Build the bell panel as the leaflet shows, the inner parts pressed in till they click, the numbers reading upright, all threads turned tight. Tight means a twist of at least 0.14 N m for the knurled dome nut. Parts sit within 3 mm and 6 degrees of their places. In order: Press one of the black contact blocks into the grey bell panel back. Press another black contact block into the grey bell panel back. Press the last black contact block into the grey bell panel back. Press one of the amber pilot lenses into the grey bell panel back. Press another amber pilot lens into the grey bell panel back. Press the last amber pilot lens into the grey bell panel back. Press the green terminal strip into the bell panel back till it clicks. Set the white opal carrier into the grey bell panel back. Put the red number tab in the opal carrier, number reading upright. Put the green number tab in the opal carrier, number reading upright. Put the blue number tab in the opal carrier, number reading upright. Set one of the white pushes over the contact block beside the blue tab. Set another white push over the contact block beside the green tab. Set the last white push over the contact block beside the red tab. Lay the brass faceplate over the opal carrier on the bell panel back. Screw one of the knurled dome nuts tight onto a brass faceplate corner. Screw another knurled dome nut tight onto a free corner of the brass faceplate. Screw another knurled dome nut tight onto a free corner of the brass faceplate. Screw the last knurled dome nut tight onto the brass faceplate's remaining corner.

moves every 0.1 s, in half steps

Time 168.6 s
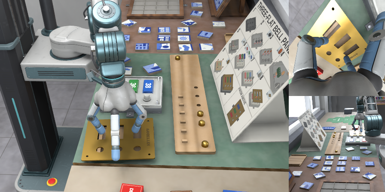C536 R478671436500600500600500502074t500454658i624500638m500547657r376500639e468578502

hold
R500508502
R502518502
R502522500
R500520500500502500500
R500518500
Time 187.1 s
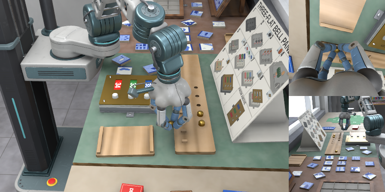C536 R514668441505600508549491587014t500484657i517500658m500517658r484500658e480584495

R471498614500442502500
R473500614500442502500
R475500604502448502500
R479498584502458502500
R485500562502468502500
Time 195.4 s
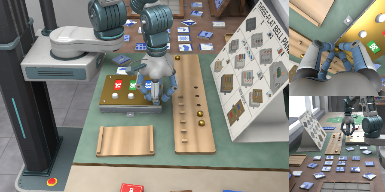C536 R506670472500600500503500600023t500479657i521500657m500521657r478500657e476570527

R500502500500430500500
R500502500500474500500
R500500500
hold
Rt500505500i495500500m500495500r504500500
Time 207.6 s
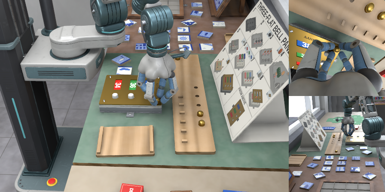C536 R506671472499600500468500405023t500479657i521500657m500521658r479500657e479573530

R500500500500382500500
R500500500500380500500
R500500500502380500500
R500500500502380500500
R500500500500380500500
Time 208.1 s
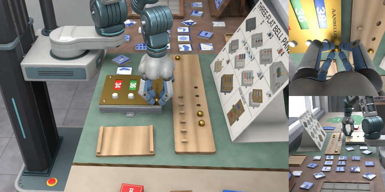C536 R506671472500600500571500429023t500479657i521500657m500521658r479500657e478572529

R500500500500380500500e500500502
R500500500500380500500
R500500500500380500500
R500500500500382500500
R500500500500382500500
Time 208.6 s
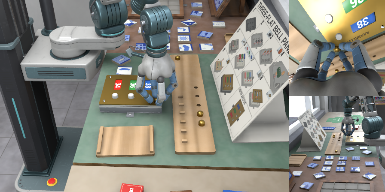C536 R506671472500600500595500532023t500479657i521500657m500521658r479500657e478572529

R500500500500380500500
R500498500500380500500
R500500500500380500500
R500500500500380500500
R500502500500380500500e498500498
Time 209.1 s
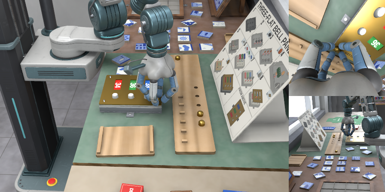C536 R506671472500600500513500599023t500479657i521500657m500521658r479500657e476570527

R500502500500388500500
R500500500500430500500
hold
R500500500500496500500
hold
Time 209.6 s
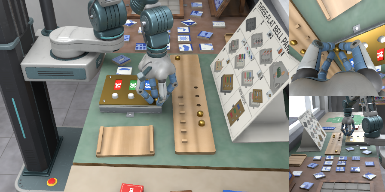C536 R506671472500600500471500596023t500479657i521500657m500521658r479500657e476570527

hold
R500502500t500505500i495500500m500495500r505500500
R500504500500504498500
R500502500500512500500m500495500r505500500
R500500500500528500500t500499500i501500500m500499500r505500500
R500502500500566500500t500503499i496500498m500495498r504500498
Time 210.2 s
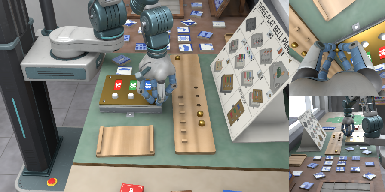C536 R506671472500600500481500598017t500482658i519500658m500518658r482500658e476570527

R500502500500600500500t500506497i491500495m500491495r508500495
R500500500500616500500t500509495i486500493m500487493r512500493
R500500500500620500500t500508496i487500494
R500500500500620500500m500488494
R500500500500620500500
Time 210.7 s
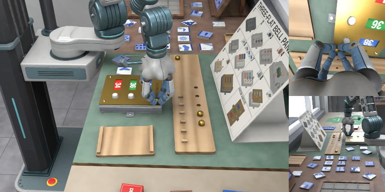C536 R506671472500600500574500567014t500483657i517500657m500517657r484500657e477571528

R500500500500620500500
R500500500500620500500
R500500500500620500500
R500500500502620500500
R500500500502620500500
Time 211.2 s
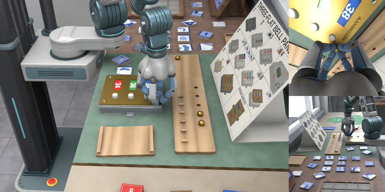C536 R506671472500600500593500463014t500483657i517500657m500517657r484500657e478572529

R500500500500620500500
R500500500500620500500
R500500500500620500500
R500500500500618500500e506510506
R500500500500618500500
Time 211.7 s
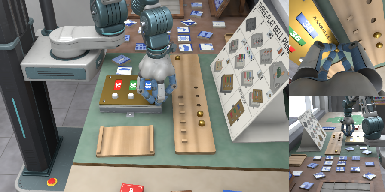C536 R506672472500600500509500400014t500483657i517500657m500517657r484500657e479573530

R500500500500620500500
R500500500500620500500
R500500500500620500500
R500500500500620500500
R500500500500620500500
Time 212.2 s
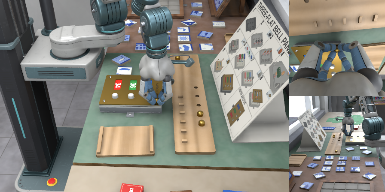C536 R506672472500600500415500448014t500484657i517500657m500517657r484500657e479574530

R500500500500620500500
R500500500500620500500
R500500500500620502500
R500500500500620502500
R500500500500612500500
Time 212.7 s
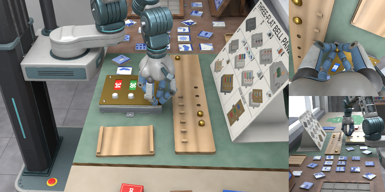C536 R506672472500600500415500553014t500484657i517500657m500517657r484500657e479575531

R500500500500570500500
R500500500500526500500
hold
hold
R500498500t500505498i492499496m500491496r508499496
R500498500500498500500t500502500i497500499m500497499r503500499
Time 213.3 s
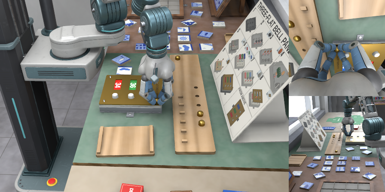C536 R506671472500600500436500577014t500484657i517500657m500516657r484500657e479575531

R500496500500488500500t500499500i501500500m500501500r499500500
R500496500500472500500t500497500i503500500m500504500r496500500
R500498500500436500500t500496500i504500500
R500500500500400500500t500497500
R500500500500384500500t500498500m500502500r498500500
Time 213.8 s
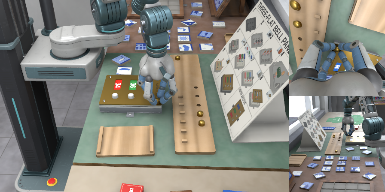C536 R506671472500600500409500541021t500480657i520500657m500520657r480500657e479574531

R500500500500380500500t500499500i502500500m500502500r498500500e500500502
R500500500500380500500t500499500
R500500500500380500500
R500500500500380500500
R500498500500380498500
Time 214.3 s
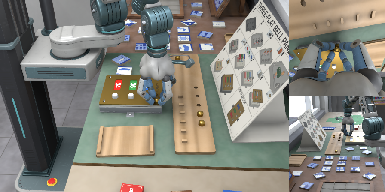C536 R506671472500600500423499436024t500479657i522500657m500522657r479500657e479574530

R500500500500380500500
R500500498500382500500
R500500500502382500500
R500500500500380500500e502504500
R500500500500380500500
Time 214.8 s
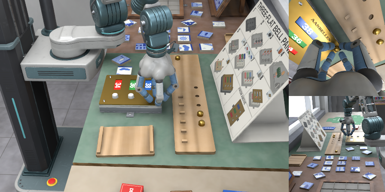C536 R506671472500600500523500403024t500479657i522500657m500522657r478500657e478573530

R500500502500380500500
R500500500500380500500
R500500500500380500500
R500500500500380500500
R500500500500382500500
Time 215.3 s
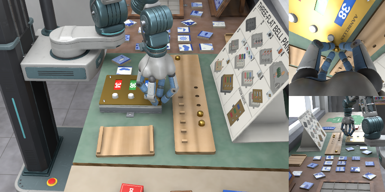C536 R506671472500600500597500477024t500479657i522500657m500522657r478500657e478572529

R500500500500382500500
R500498500500380500500
R500500500500380500500
R500500500500380500500
R500500500500380500500
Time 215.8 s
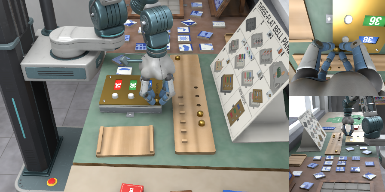C536 R506671472500600500564500577024t500479657i522500657m500522657r478500657e477571528

R500500500500380500500
R500502500500382498500e498500500
R500506500500390498500
R500504500500430500500
R498502500500474500500
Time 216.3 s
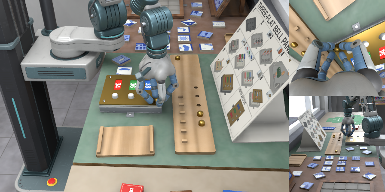C536 R506672472500600500474500596024t500479657i522500657m500522657r478500657e477571527

R500500500
Ri500500501r500500501
hold
hold
R500500500t500504500i495500500m500496500r505500500
R500500500498502500500r506500500
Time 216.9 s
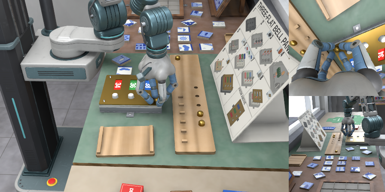C536 R506671472500600500472500596023t500479657i521500658m500521657r479500658e476570527

R500500500498510500500i495500500
R500500500500528500500t500504500i495500500m500496500r506500500
R500500500500564500500t500504500i500500499m500496500r501500499
R500500500500598500500t500502500i500500499m500498500
R500502502500612500500t500514492i476500486m500478487r525500485
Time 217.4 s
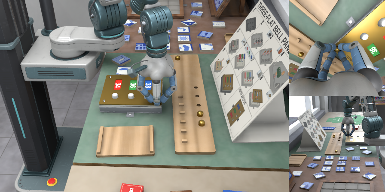C536 R506671472500600499516501599015t500484658i518500658m500518658r483500658e477571528

R500504500502616500500t500528480i456500466m500459466r544500465
R500504500502616500500t500537469i447500447m500449447r552500447
R500506502502616502500t500531475i452500454m500455457r546500456
R500512502502616502500t500526479i457500458m500460461r542500458
R500512502500616500500t500527479m500459461r543500458
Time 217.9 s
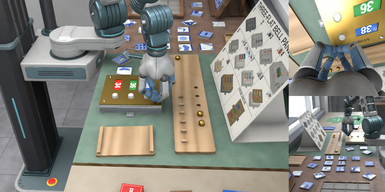C536 R506670472500600500594500533001t500490653i511500654m500510653r491500654e477571528

R500512502500616500500t500527478i456500456m500459459r543500456
R500512502502616500500t500528477i455500455m500458458r544500455
R502512502502616500500
R502512502502616502500t500529476i454500453m500457456r545500453
R502512502502616500500
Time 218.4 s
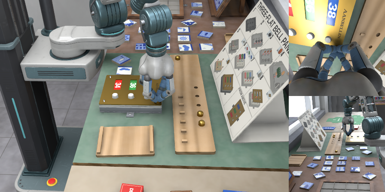C536 R506670472500600500574500432001t500490653i511500655m500510653r491500654e478572529

R502512500502616500500
R502512500502616500500i454500452m500457455r545500452
R502512500502618500500
R502512500500616500500
R502512500500616500500e506510504
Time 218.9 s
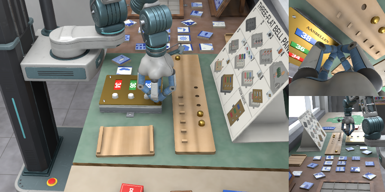C536 R506670472500600500475500403001t500490653i511500655m500510653r491500654e478573530

R502512500500616500500
R502512500500614500500
R502512498502596500500
R502512498500578500500
R500512498500568500500
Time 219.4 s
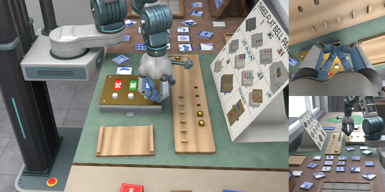C536 R506670472500600500407500462001t500490653i511500655m500510653r491500654e479574531

R500512498500566500500
R500512498500566500500
R500512498500568500500
R500512498500568500500
R500512498500568500500
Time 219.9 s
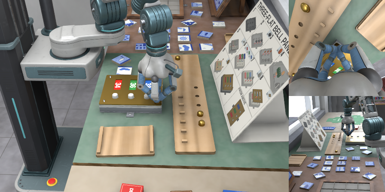C536 R506670472500600499402500521001t500490653i511500655m500510653r491500654e479574531

R500512498500568500500
R500512500500568500500
R500512500502570500500
R500514500502566500500
R500514500500542500500t500528477i455500453m500458457r545500453
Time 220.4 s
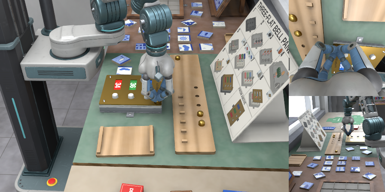C536 R506670472501600500431501573000t500491652i510500654m500509653r491500654e479574531

Rt500525481i458500460m500461463r542500459
R500516500502504502500t500522484i462500466m500465469r539500465
Rt500519487i465500471m500468474r535500471
Rt500495503i499500500m500501501r501500500
R500514500
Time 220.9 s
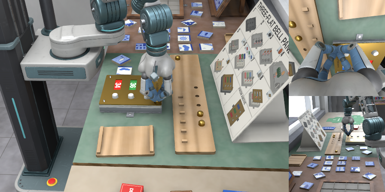C536 R506670472500600499437500577000t500491653i510500654m500509653r491500654e479574531

R500510500t500494503i502500501m500503502r498500501
R500506500500498500500t500493503i507500502m500506502r493500502
R500504500500488500500t500492503i511500503m500508503r489500503
R500502500500470500500i511500503m500508502r488500503
R500502500500434500500i508500502m500505501r488500503
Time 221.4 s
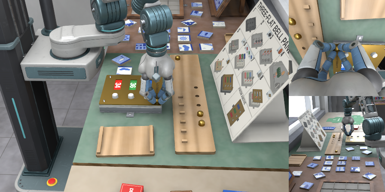C536 R506670472500600500430500571020t500480657i519500657m500519657r482500657e479574531

R500500500500400500500i503500500r495500501
R500500500500386500500t500499500i501500500r499500500
R500500500500382500500e500504500
R500500500500382500500
R500500500500382500500
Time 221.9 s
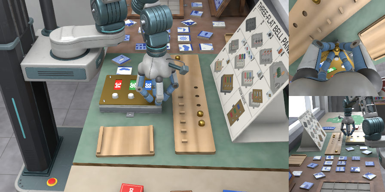C536 R506670472500600500402500478024t500478658i522500657m500521657r478500657e479574531

R500500498500382500500
R500500500500382500500
R500500500500382500500
R500502500502382500500
R500504498502380500500
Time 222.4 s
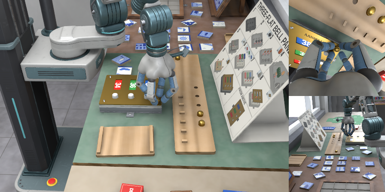C536 R506670472500600500475500403024t500478658i522500657m500521657r478500657e478573530

R500508500500388500500
R500506500500430500500
hold
hold
hold
R500500500500500500500t500505500i495500500m500495500r505500500
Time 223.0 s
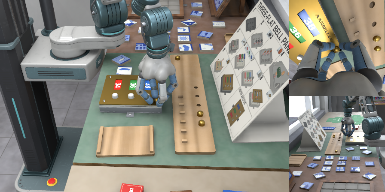C536 R506671472500600500528501404024t500478658i522500657m500521657r478500657e478573529

hold
Rt500505500i495500500r505500500
Rt500506500i495500500m500495500r505500500
Rt500500499i495500500m500500499r503500500
Rt500509495i488500493m500487493r512500493
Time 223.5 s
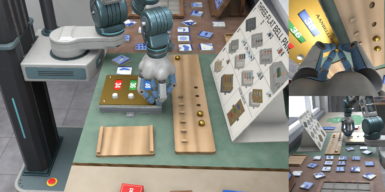C536 R506671472500600501528501404015t500483659i517500658m500517658r483500658e478573529

R500502500t500524484i466500475m500465475r534500475
Rt500536473i452500453m500451455r549500454
Rt500536471i452500451m500451452r549500451
Rt500529477i458500459m500458459r542500459
R500510500500508500500t500530476i458500458m500457458r543500458
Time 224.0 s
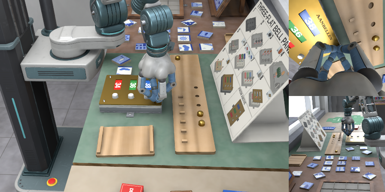C536 R507670472500600500528500404002t500490654i510500654m500510654r489500654e478573529

R500510500500518500500i457500456m500457456r544500456
R500510500500528500500t500531474i457500455m500456455r544500455
R500500500500494500500
Ri456500453m500456453r545500453
hold
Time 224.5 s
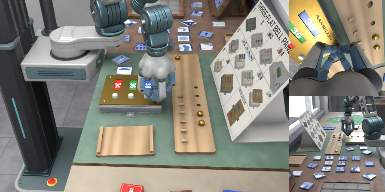C536 R506670472500600500527500404000t500490653i509500654m500510654r490500654e478573530

hold
R502502498t500528478i459500460m500459460r541500460
Rt500526480i462500464m500461464r539500464
R502498498t500515490i475500481m500475481r525500481
R500492498t500497500i499500498m500499498r502500498
R500482500t500488504i512500504m500512504r488500504
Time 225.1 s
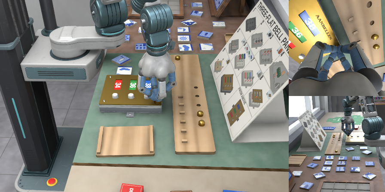C536 R506669472500600500526500403003t500488654i510500654m500511654r489500654e478572530

R502478504i513500504m500512504
R506484514500498500500
R510494532500494500500
R517498556500490500500
R525498582500486500500
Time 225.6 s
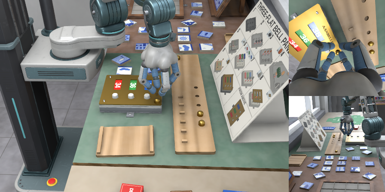C536 R509666481500600500531499405024t500479657i522500657m500521657r479500657e477571536

R531500604500482500500m500501500r499500500
R535500618500480500500
R537500622502480502500
R537502624502480502500
R537506624502480500500
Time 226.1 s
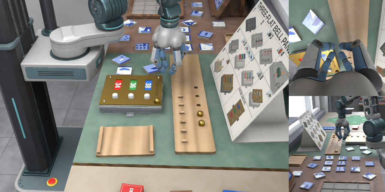C536 R518667513500600500548500412025t500479657i522500657m500522657r478500657e474568556

R537508624502478500500
R537512622500478500500
R535514616500480500500
R529514600502482500500
R523512576502486500500
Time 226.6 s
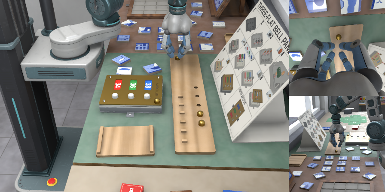C536 R527670543499600500563500423025t500479657i522500657m500522657r478500657e472567569

R516508550502492500500
R510502530502496500500
R504502512
R502502502500498498500
hold
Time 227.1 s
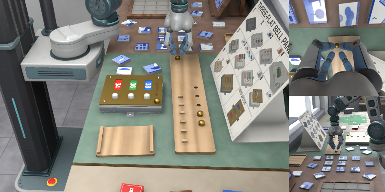C536 R529671549500600500566500425025t500479657i522500657m500522657r478500657e472567572

R500500498500500500500
hold
hold
hold
R498508500
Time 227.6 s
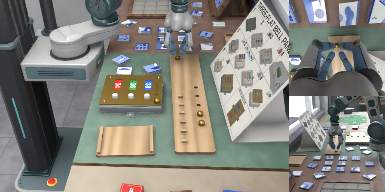C536 R529671548500600500566500425025t500479657i522500657m500522657r478500657e473567572

R498518498
R500524498
R500524500500500498500
R500520500
R498514500
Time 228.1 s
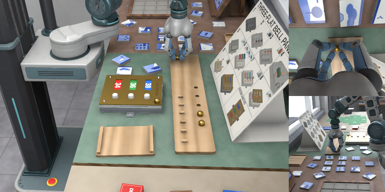C536 R529677548500600500566500425025t500479657i522500657m500522657r478500657e475568570

R494508502
R490502504500498500500
R484498516
R480500528500496500500
R480500536
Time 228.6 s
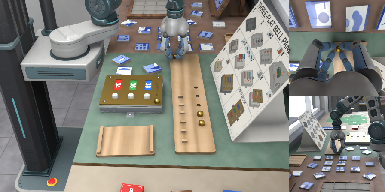C536 R525677552501600500567500426025t500479657i522500657m500522657r478500657e472568572

R484500536500496500500
R490500528
R494500516
R498498502498500498500
R498498494496500496500
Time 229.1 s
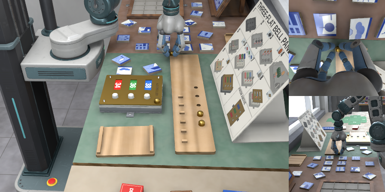C536 R523677557502600499568498427025t500479657i522500657m500522657r478500657e469567576

R498502494492500494500
R498504498492500494500
R498504500492500494500
hold
R500500500498500498500
